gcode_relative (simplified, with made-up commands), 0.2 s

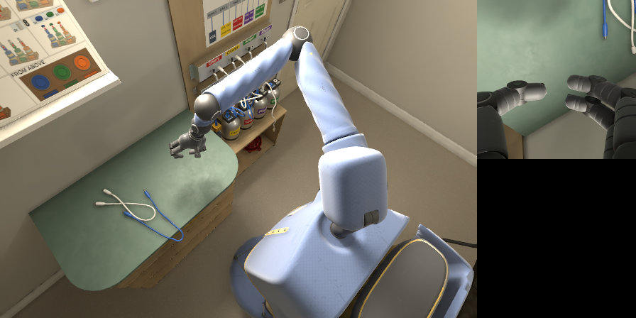R 682 61 993, 29 24 -93, 38 86 34, 27, tips 0 -26 158, 15 23 160, -15 24 160. Base. Camera 146 279 1950, 33 -35 -88, -67 -74 5

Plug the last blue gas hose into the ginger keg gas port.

G91 G1 X-0.7 Y46.4 Z-11.8 A-4.6 B3.6 C5.6 S26.6
